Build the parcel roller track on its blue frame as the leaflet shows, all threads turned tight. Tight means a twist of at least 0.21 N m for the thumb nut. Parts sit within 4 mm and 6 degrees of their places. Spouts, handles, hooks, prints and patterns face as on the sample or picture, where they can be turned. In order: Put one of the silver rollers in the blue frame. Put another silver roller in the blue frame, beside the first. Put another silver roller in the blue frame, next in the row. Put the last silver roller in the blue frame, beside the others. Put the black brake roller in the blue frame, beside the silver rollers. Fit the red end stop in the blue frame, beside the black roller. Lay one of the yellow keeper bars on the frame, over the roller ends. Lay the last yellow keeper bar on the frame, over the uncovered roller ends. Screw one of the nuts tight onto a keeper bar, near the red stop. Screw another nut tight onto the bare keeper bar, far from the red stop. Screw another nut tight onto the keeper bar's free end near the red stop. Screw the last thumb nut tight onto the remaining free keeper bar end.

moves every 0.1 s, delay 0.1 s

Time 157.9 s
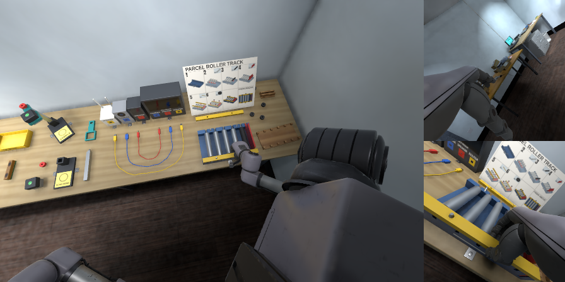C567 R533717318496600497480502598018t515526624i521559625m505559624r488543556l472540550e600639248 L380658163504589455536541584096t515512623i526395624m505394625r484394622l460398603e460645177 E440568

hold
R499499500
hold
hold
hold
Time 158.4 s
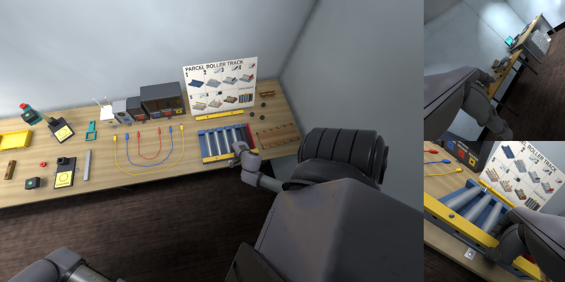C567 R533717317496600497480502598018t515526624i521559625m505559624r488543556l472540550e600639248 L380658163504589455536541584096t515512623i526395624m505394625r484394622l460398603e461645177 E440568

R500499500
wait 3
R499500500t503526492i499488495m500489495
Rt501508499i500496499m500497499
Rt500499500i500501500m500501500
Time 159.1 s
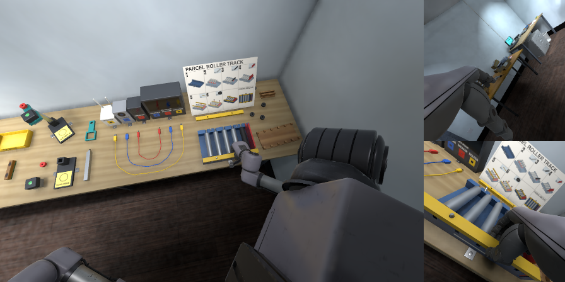C567 R533717317496600497480502598018t515526624i522559625m505559624r488543556l472540550e600639248 L380658163504589455536541584096t515512623i526395624m505394625r484394622l460398603e461645177 E440568

R500500500
Rt500500499i500502500m500501500
Ri500502500
Rt500498500i500504501m500503500
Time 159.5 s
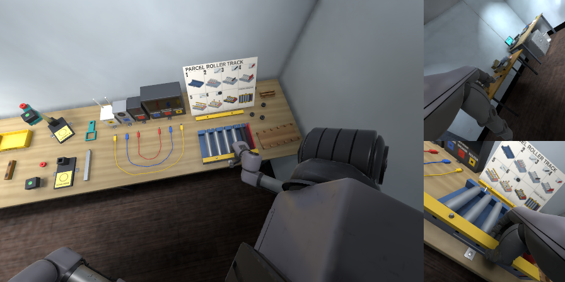C567 R533717317496600497480502598022t515523624i522560625m505561624r488543556l472540550e600639248 L380658163504589455536541584096t515512623i526395624m505394625r484394622l460398603e461645177 E440568

Rt500496500i501510501m500507500r500499503l500499503
Rt500498500i501512500m500507500r500498506l500499504
Rt500501501i501513501m500505501r500497507l500499505
R498499500t500503501i501511501r500499506l500499505
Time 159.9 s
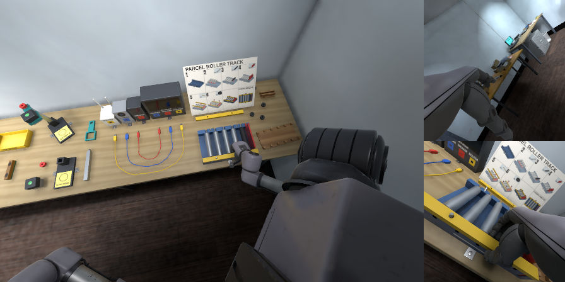C567 R533717317496600497480502598032t515521624i522567624m505568625r488541560l473539554e600639248 L380658163504589455536541584096t515512623i526395624m505394625r484394622l460398603e460645177 E440568

R498492500t500503500r500500504l500499504
R497485504501500500500l500499503
R496482519i500498501
R493484536501500500500i500495500r500500501
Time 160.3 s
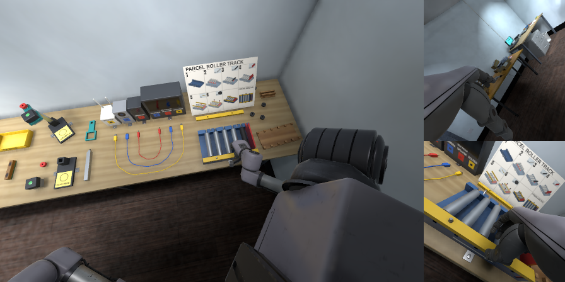C567 R533713319496600498480501598033t515524624i523576625m505569625r489540565l473538559e601638248 L380658163504589455536541584096t515512623i526395624m505394625r484394622l460398603e461645177 E440568

R490490550502500499500i499495500
R489496555502501499500
R488499556503501499500i500498500
R488500556
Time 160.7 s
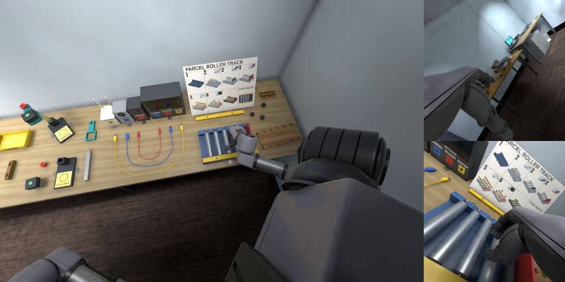C567 R529709339496600500481500598031t515524624i523570626m505569625r489540566l473538559e601641266 L380658163504589455536541584096t515512623i526395624m505394625r484394622l460398603e461645177 E440568

R488500556503501499500
R489499556503501499500
R488500557503501499500
R489501556
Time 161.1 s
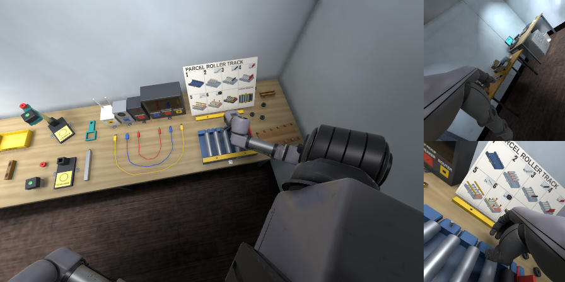C567 R524709363498600503482496598030t515524624i522569625m505569625r489540566l473538559e594643286 L380658163504589455536541584096t515512623i526395624m505394625r484394622l460398603e461645177 E440568

R489505555503500499500
R490509549
R492514532502500500500
R496516517
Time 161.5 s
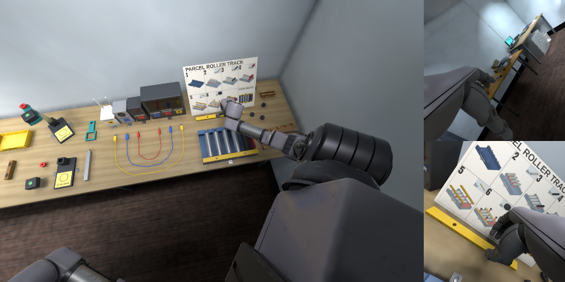C567 R520712385499600506482494598030t515524624i522569625m505569625r489540566l473538559e582644300 L380658163504589455536541584096t515512623i526395624m505394625r484394622l460398603e461645177 E440568

R499512505
R500506502
hold
R500501500
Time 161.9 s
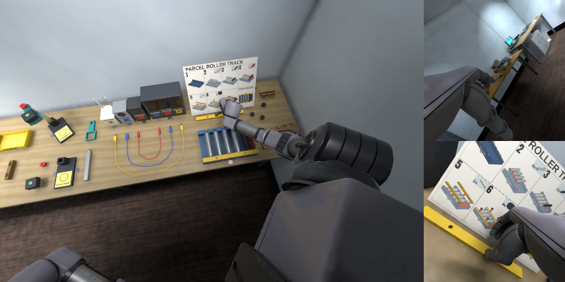C567 R519716388498600507482493598030t515524624i522569625m505569625r489540566l473538559e576645302 L380658163504589455536541584096t515512623i526395624m505394625r484394622l460398603e461645177 E440568

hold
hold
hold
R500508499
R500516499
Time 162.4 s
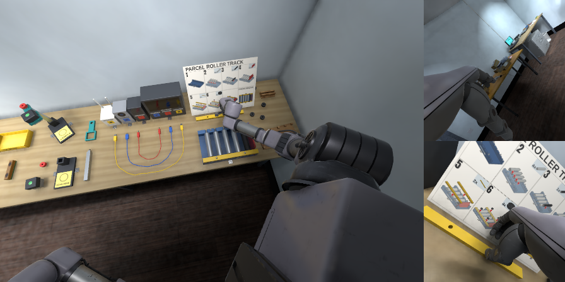C567 R519716388498600507482493598030t515524624i522569625m505569625r489540566l473538559e576645302 L380658163504589455536541584096t515512623i526395624m505394625r484394622l460398603e461645177 E440568

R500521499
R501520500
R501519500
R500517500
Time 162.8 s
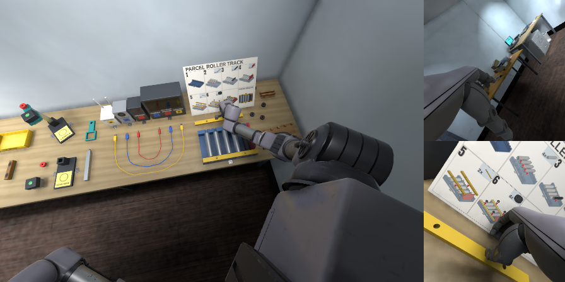C567 R519725388499600507482493598030t515524624i522569625m505569625r489540566l473538559e571646301 L380658163504589455536541584096t515512623i526395624m505394625r484394622l460398603e461645177 E440568

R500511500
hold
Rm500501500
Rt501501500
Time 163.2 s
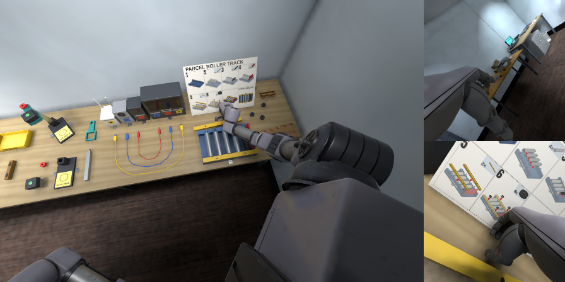C567 R519728388498600507482493598030t515523624i522569625m505569625r489540566l473538559e568647301 L380658163504589455536541584096t515512623i526395624m505394625r484394622l460398603e461645177 E440568

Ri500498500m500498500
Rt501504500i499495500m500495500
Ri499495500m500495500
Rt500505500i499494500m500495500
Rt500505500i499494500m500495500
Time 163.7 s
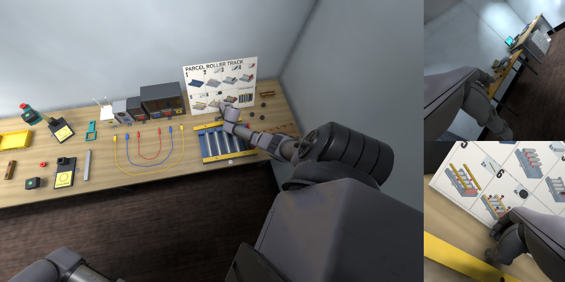C567 R519728388498600506482493598025t515525624i522564626m505564625r489540566l473538559e568647301 L380658163504589455536541584096t515512623i526395624m505394625r484394622l460398603e461645177 E440568

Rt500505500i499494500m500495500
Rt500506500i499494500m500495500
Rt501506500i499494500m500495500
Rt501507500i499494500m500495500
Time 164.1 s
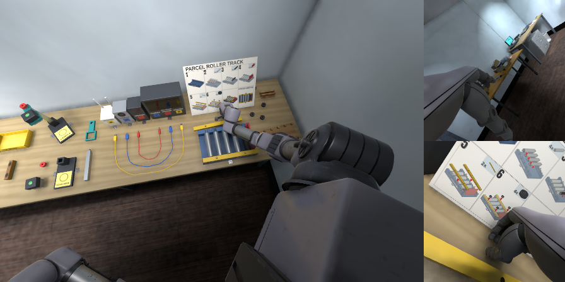C567 R519728388498600506482493598014t514528625i521557626m505558626r489540566l473538559e568647301 L380658163504589455536541584096t515512623i526395624m505394625r484394622l460398603e461645177 E440568

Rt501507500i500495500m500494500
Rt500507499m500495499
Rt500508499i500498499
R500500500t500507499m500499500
